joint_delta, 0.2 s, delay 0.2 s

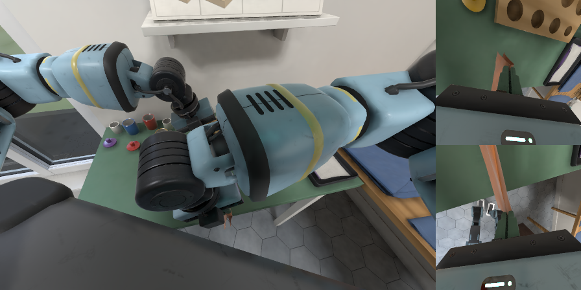R joints 129 -7 -94 115 101 -99 93, 285 32 150, 15 -30 -94, 44 -84 34, 2. L joints 127 46 -100 115 -85 65 -85, 487 136 150, 15 -31 -94, 43 -84 34, 2. Torso joints 413. Base. Head 15 50. Camera 185 20 494, 62 17 -77, 26 -97 0

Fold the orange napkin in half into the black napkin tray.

R500499500499500500500498 L500501500501500499500499 B536431500 E501500
